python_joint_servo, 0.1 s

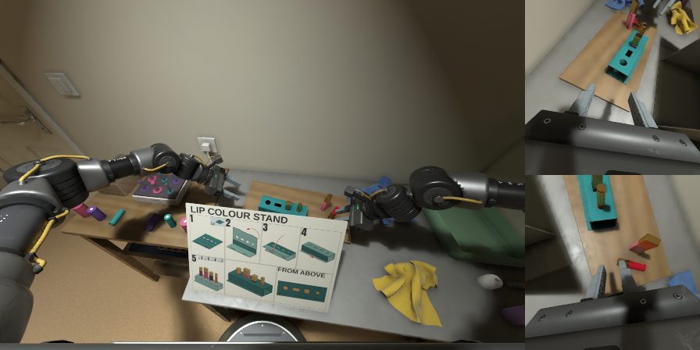R joints 88 61 -112 124 -41 -19 -113, 470 -274 901, 34 35 -87, 93 -29 24, 24. L joints 76 36 -96 84 -36 22 -126, 580 101 911, 2 -77 -64, -100 -3 0, 60. Torso joints 764. Base. Camera 131 0 1461, 70 0 -72, 0 -100 0
right.servo_j([1.537, 1.057, -1.951, 2.168, -0.712, -0.339, -1.968])
right.gripper.move(0.024)
left.servo_j([1.331, 0.625, -1.674, 1.474, -0.624, 0.393, -2.191])
left.gripper.move(0.060)
torso.move(0.764)
base.move(0.000, 0.000, 0.000)

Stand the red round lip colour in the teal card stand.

right.servo_j([1.598, 0.979, -1.980, 2.167, -0.826, -0.357, -1.991])
right.gripper.move(0.029)
left.servo_j([1.331, 0.626, -1.674, 1.475, -0.624, 0.392, -2.190])
